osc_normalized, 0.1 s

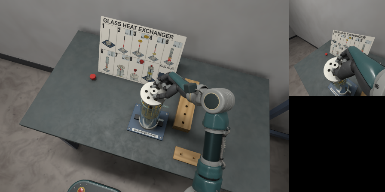R 535 -205 324, -25 67 -70, 93 37 3, 10, tips 15 30 124, 15 65 126, 7 45 63, -10 43 56, -22 42 51. Base. Camera 205 -235 918, 45 9 -89, 28 -96 4

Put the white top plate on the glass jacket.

[0.000, 0.000, 0.000, 0.000, 0.000, 0.000, 1.00, 0.000, 0.000, 0.000, 0.000, 0.000, 0.000, 0.000, 0.000, 0.000, 0.000, 0.000, 0.000, 0.000, 0.000, 0.000, 0.000, 0.000, 0.000]
